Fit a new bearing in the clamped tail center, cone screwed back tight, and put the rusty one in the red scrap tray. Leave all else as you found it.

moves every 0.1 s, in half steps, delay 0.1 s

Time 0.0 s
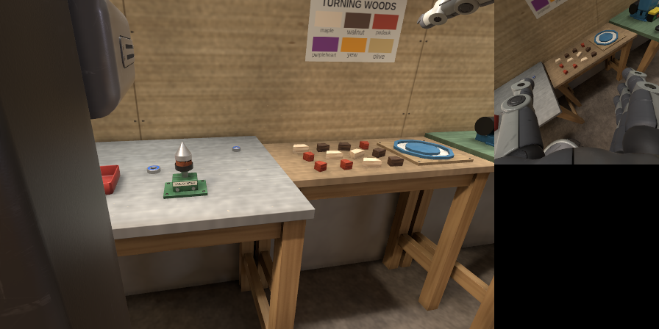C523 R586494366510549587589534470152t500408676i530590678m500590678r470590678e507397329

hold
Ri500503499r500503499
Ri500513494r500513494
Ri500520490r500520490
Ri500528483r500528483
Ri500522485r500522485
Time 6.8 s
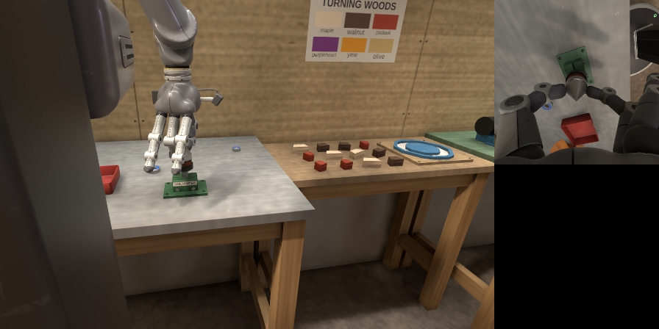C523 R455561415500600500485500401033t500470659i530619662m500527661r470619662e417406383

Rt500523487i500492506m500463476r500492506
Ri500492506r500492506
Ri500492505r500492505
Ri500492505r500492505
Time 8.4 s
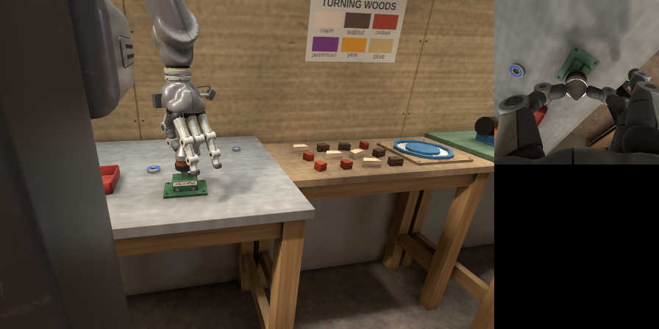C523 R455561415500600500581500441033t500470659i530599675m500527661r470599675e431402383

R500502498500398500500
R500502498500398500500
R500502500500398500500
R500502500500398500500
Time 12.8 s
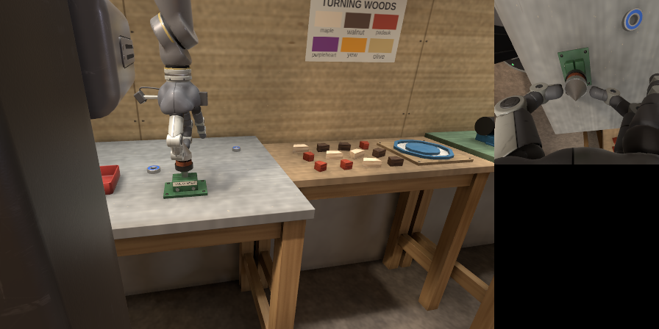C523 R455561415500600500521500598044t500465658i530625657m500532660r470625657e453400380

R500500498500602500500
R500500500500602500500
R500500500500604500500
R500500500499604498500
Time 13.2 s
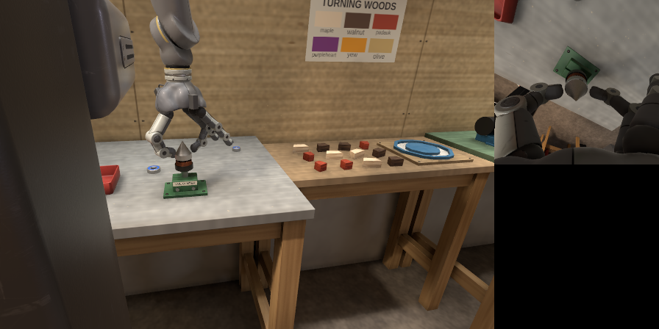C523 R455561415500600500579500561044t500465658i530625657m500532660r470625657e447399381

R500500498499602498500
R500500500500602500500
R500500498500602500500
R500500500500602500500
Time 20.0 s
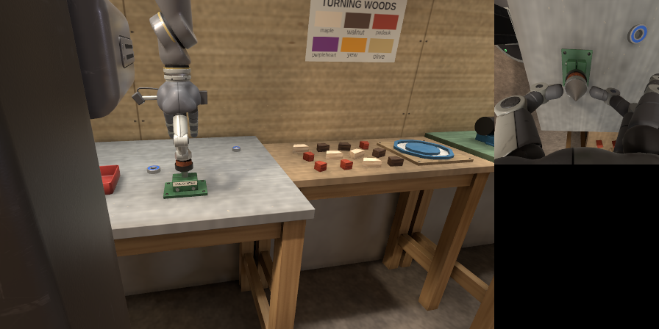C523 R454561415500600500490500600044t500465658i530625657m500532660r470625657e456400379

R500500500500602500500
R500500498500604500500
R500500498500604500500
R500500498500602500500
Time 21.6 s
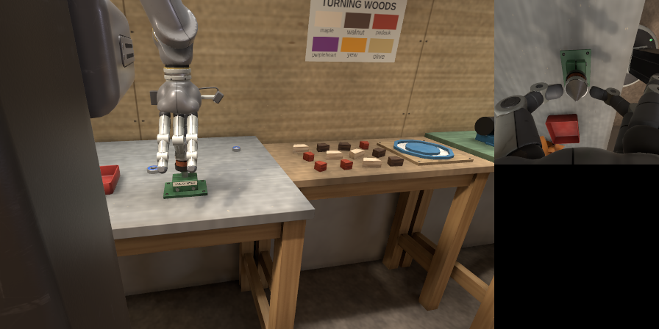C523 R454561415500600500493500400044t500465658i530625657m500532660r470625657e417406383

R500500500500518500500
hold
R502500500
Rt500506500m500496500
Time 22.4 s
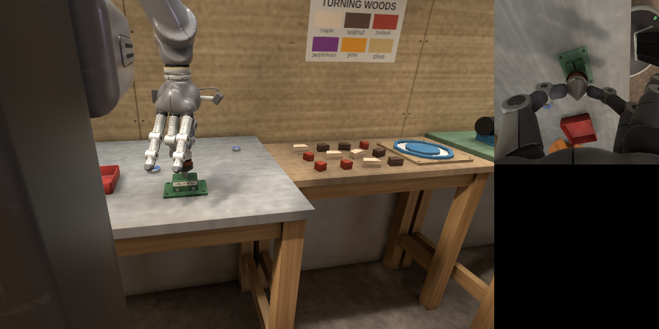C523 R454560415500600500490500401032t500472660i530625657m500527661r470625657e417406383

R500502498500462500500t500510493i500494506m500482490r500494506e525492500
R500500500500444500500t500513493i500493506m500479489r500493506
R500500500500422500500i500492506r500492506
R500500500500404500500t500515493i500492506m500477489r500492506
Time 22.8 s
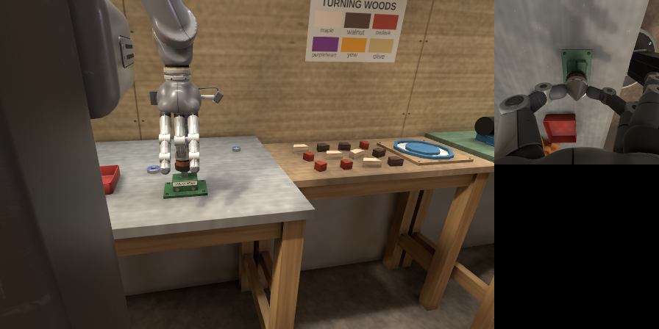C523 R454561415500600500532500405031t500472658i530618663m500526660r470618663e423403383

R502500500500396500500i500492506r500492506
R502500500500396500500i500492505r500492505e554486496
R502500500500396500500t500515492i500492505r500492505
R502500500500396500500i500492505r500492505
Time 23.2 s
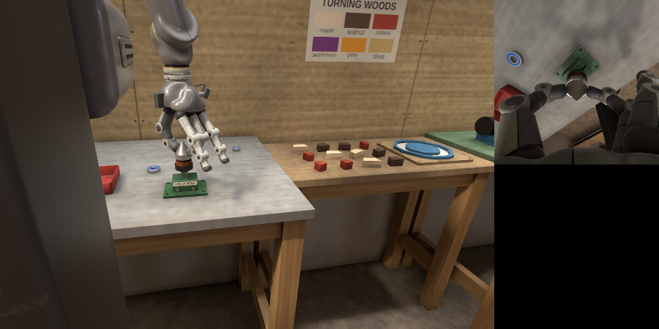C523 R454561415500600500591500458031t500471659i530607670m500526660r470607670e434400382

R502500500500396500500i500492505r500492505
R502500500500396500500
R502500500500398500500
R502500500500398500500
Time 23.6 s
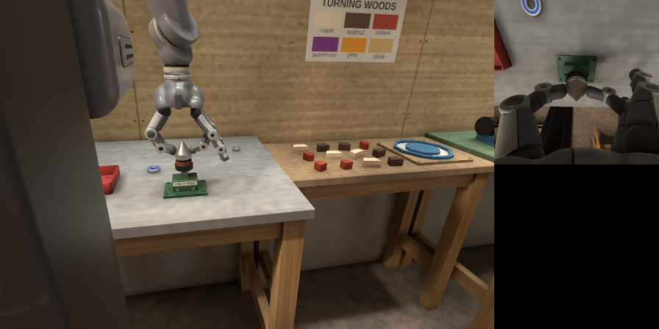C523 R454561415500600500593500537031t500471659i530600675m500526660r470600675e443399381

R502500500500398500500
R500500500500398500500
R500500502500396500500
R500500502500396500500
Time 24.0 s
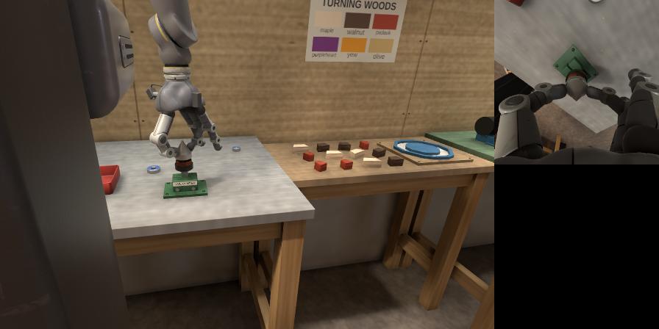C523 R454560415500600500538500592031t500471659i530599675m500526660r470599675e450399380

R500500500500396502500
R500500500500398502500
R500500500500398500500
R500500500500398500500
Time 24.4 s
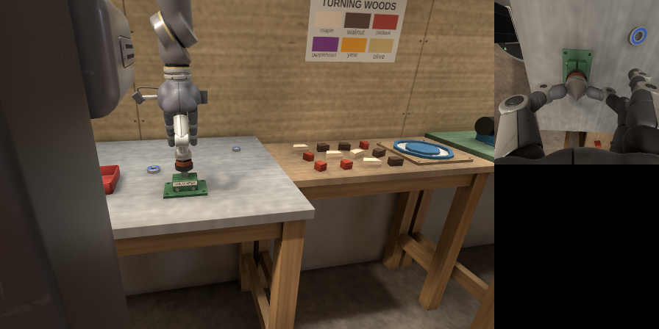C523 R454560415500600500459500591031t500471659i530599675m500526660r470599675e458399379

R500500500500396500500
R500500500500396500500
R500500500500398500500
R500500500500398500500
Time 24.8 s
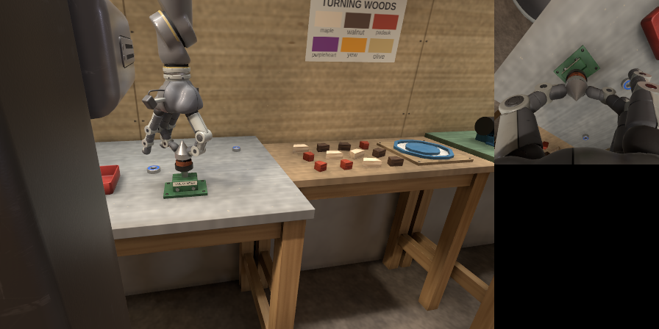C523 R454560415500600500406500534031t500471659i530599675m500526660r470599675e465400378

R500500500500396500500
R500500500498396501500
R500500500498398500500
R500500500500404500500e541514491
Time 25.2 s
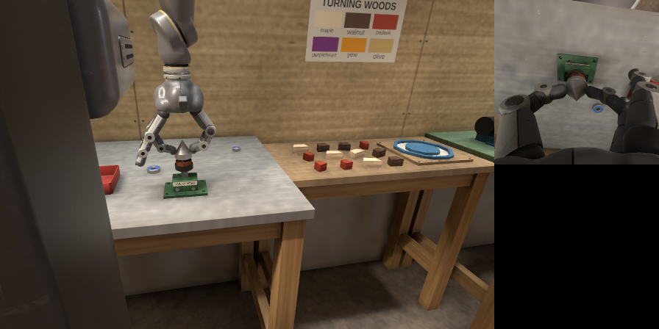C523 R454560415500600500410500456031t500472659i530599675m500526660r470599675e474403376

R500500500500440500500
hold
hold
hold
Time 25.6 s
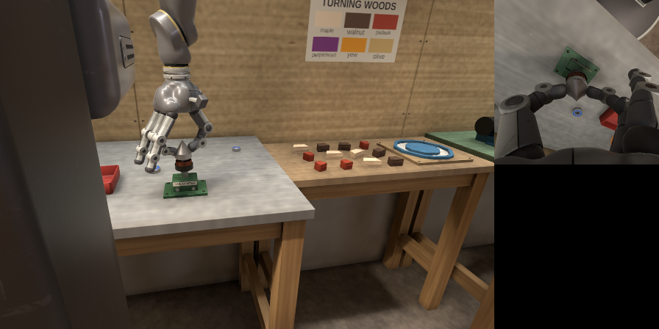C523 R454560415500600500425500434031t500472659i530599675m500526660r470599675e477404375

R500500500500504500500t500508496m500488495
R500502500500508500500t500501500m500499500
R500502500500512500500t500498500m500501500
R500502500500520500500t500497500m500503500
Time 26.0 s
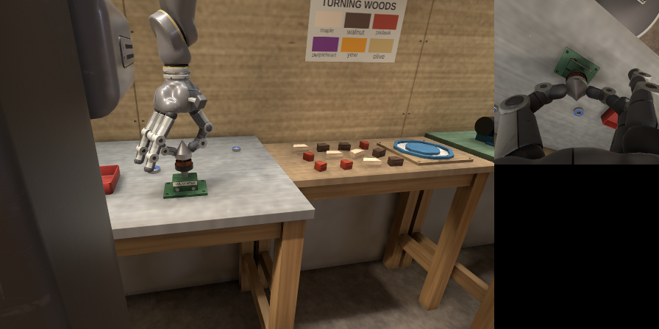C523 R454560415500600500422500438032t500471659i530599675m500526660r470599675e477404375

R500502500500538500500t500495500m500505500
R500500502500556500500t500494500i500507496m500506500r500507496
R500500500500578500500t500496500i500514491m500504500r500514491
R500498500500596500500t500498499i500519487r500519487
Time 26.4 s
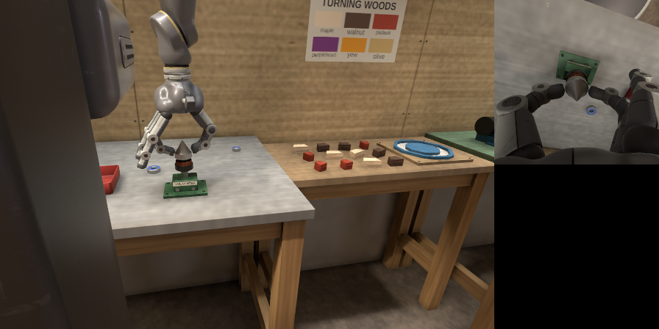C523 R454561415500600500403500476042t500466659i530605671m500532660r470605671e473403376

R500498500500604500500i500517488r500517488
R500500500500604500500i500512491r500512491
R500500500500604500500i500507494r500507494
R500500502500604500500
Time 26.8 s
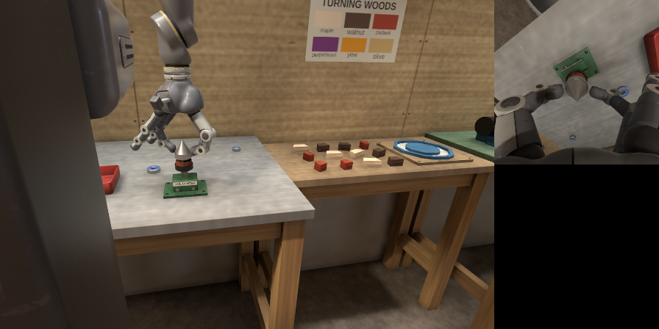C523 R454561415500600500416500554043t500466658i530623658m500532660r470623658e465400378

R500500500500604500500
R500500500500602500500i500503497r500503497
R500500498498602500500
R500500500500604500500i500504496r500504496
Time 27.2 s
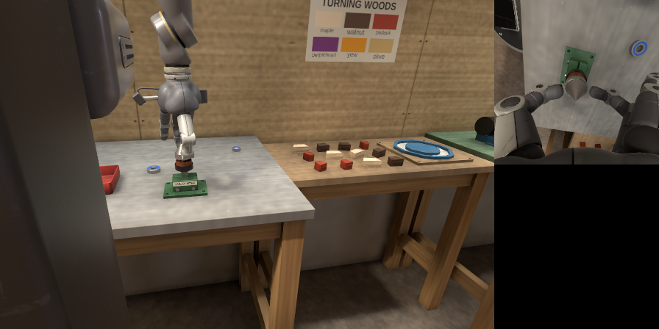C523 R455561415500600500481500598043t500466658i530622660m500532660r470622660e457399379

R500500500500604498500
R500500498500602500500i500504496r500504496
R500498500500602500500i500503497
R502500500500602500500
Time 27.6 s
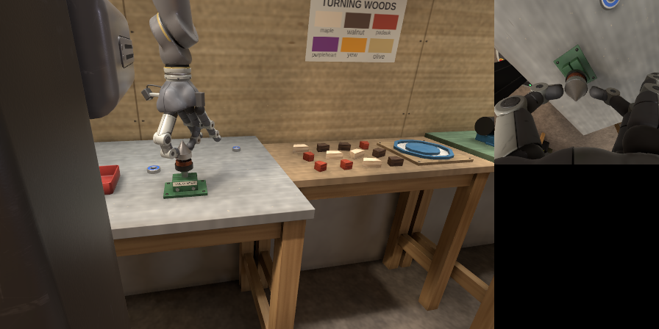C523 R455560415500600500558500582043t500466658i530622660m500532660r470622660e449399380

R500500500500602500500
R499500498500604500500
R500500498500602500500
R500500500500602498500i500503497
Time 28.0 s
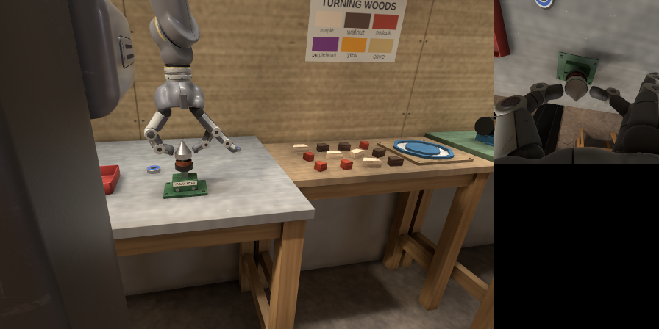C523 R455560415499600500599501515043t500466658i530621660m500532660r470622660e442399381

R500500500499604498500
R498500500500602500500
R500500500500602500500i500503497e467506503
R500500498500604500500
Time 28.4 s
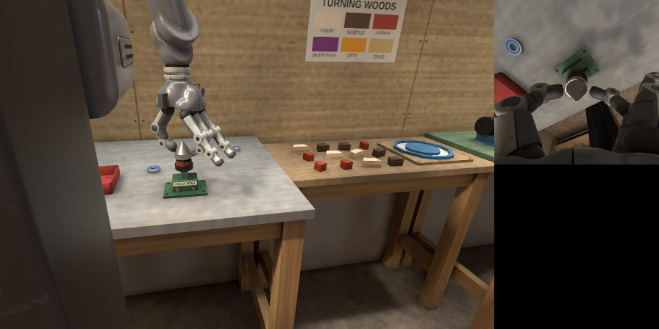C523 R455560415500600500579500439043t500466658i530620661m500532660r470622660e432401382

R500500500500602498500
R498500500500602498500i500503497
R498500500500602500500
R500500500500596500500i500503497
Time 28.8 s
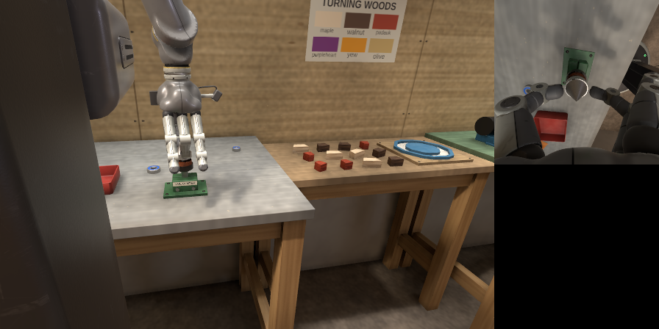C523 R454560415500600500511500401043t500466658i530618663m500532660r470622660e421404383

R500500500500558500500i500503497
R500500502500518500500i500503497
hold
Ri500505496
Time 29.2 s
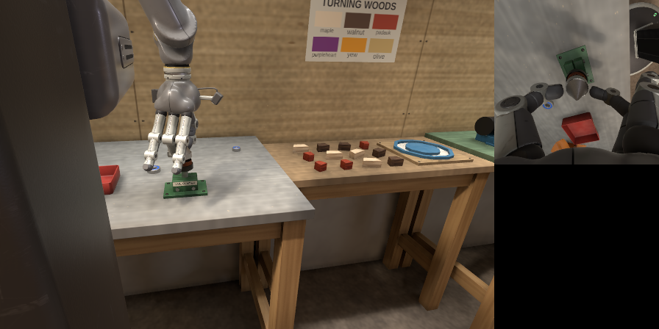C523 R455560415500600500484500401043t500466658i530615665m500532660r470622660e417406383

Rt500505500i500509492m500496500r500503497
R499500498500496500500t500513500m500488500
R500500498500492500500m500488500
R500500500500488500500t500501500m500498499r500503497
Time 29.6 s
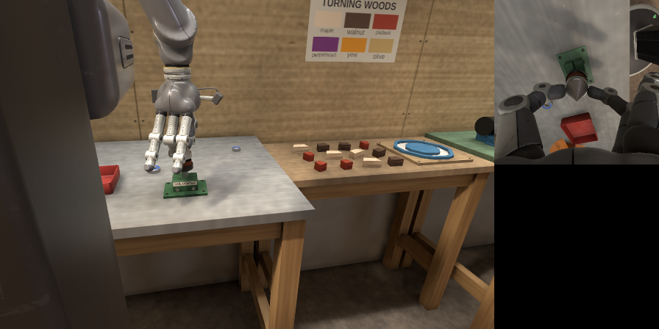C523 R454560415500600500488500401033t500471659i530619662m500527661r470621660e417405383

R500502498500482500500t500504496i500503498m500490494r500501499
R500502498500464500500t500510493i500499501m500482489r500498502
R500500500500442500500t500513493i500495504m500478488r500494505
R502500500500420500500i500491507m500479489r500493506e541486499
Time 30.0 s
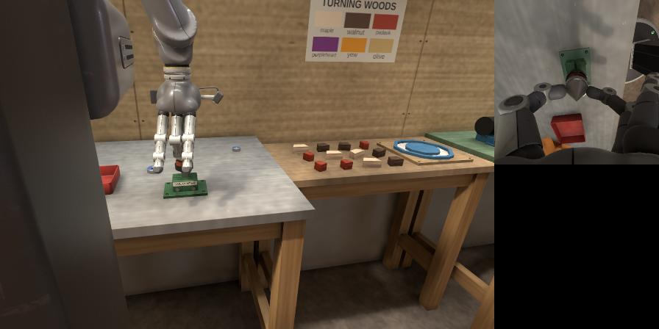C523 R454560415500600500516500401033t500471658i530619662m500527660r470618663e421404383

R502500500500404500500t500515493i500491506m500477488r500492506
R502500500500396500500i500493505r500494504
R502500500500396500500i500493504r500495503
R502500500500396500500i500492505r500496503e550490497
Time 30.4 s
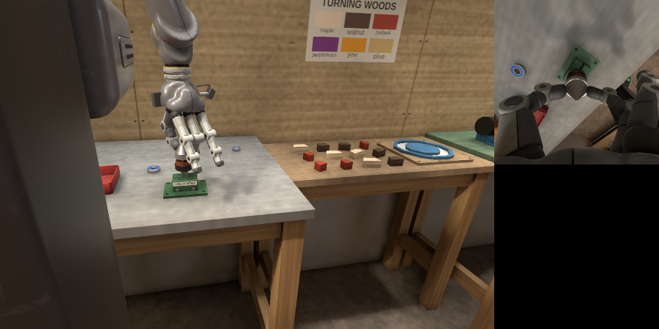C523 R454560415500600500580500440032t500471658i530609669m500527660r470609669e431401382

R502500500500396500500r500494503
R502500500500398500500i500494503
R501500502500396500500r500499500
R501500502500396500500
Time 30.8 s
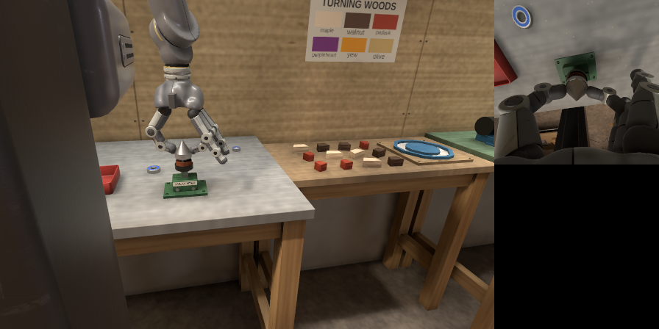C523 R454560415500600500599500517032t500471658i530601674m500527660r470599675e441399381

R501500502500396500500i500496502r500508495
R501500502500398500500
R501500502500398500500
R500500502502396500500i500497501
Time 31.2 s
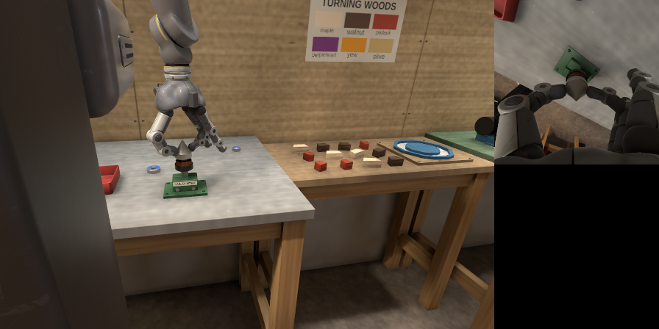C523 R455560415500600499556501583032t500471658i530597675m500527660r470603674e448399380

R500500502502396500500
R500500502500396500500
R500500502500398500500
R500500502500396500500
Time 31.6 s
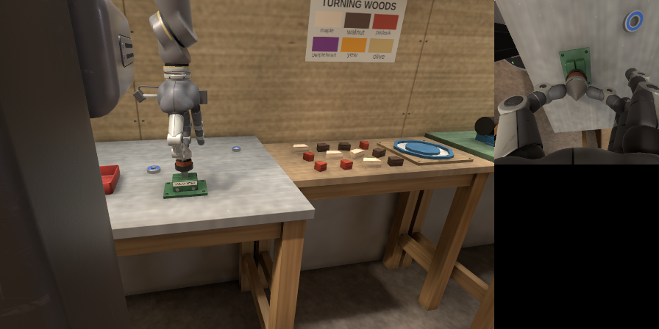C523 R454560415500600500479500598032t500471658i530595676m500527660r470603673e456399379

R500500500500396500500e545506492
R500500500500398502500
R500500500500398502500
R500500500500396502500
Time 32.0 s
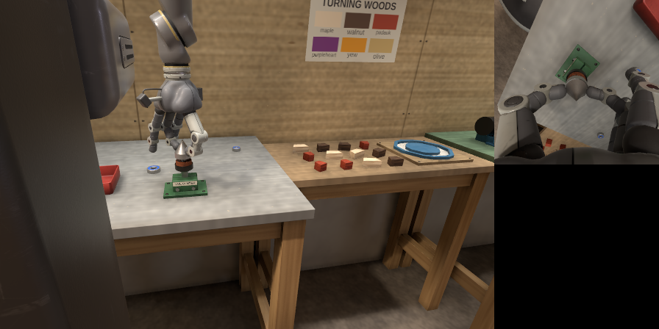C523 R454560415500600500415500553032t500471658i530595676m500527660r470603673e465400378

R500500500500396500500
R500500500500396500500
R500500500500396502500
R500500500500398502500
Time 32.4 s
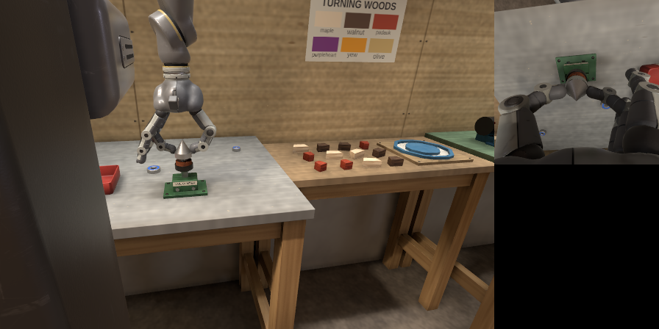C523 R454560415500600500403500474032t500471658i530595676m500527660r470603673e473402376

R500500500500404502500
R500500500500440500500
hold
hold
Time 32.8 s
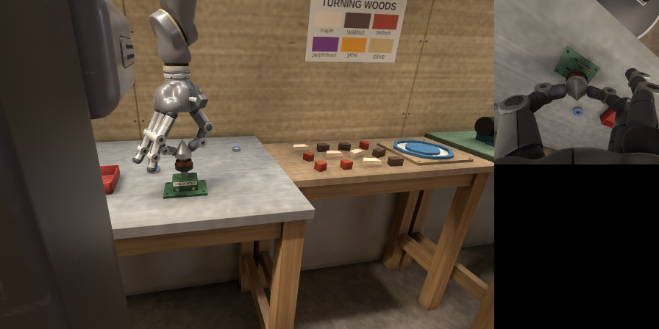C523 R454560415500600500425500433032t500471658i530595676m500527660r470603673e477404375

R500502500500506500500t500512495m500482492r500503498
R500502500500510500500t500504499m500493498r500501499
R500502500500512500500t500499500m500501500r500501500
R500502500500518502500t500498500m500502500
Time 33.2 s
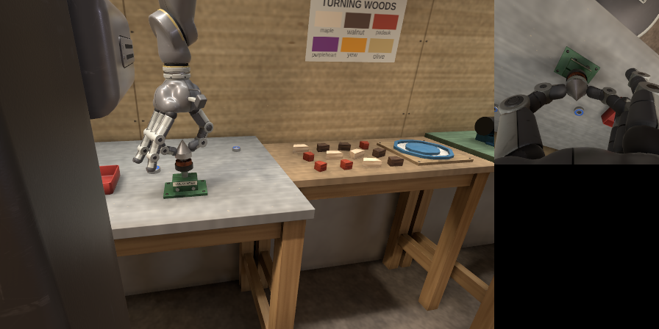C523 R454560415500600501422501438032t500471658i530595676m500527660r470601675e477403375

R500502500498536501500t500496500m500504500
R500502500498558500500t500495500m500505500
R498500500500580498500i500514492r500511493
R498498500500596498500i500517491r500513491
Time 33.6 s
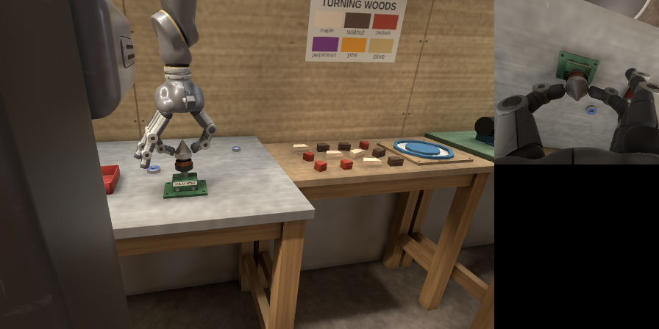C523 R454560415500600500403500476041t500467658i530597675m500531660r470606672e473402376

R500498500500602500500i500517490r500515489
R502500500500604500500i500515490r500510492
R502500500500604500500i500513490r500509493
R500500500500602500500i500510492
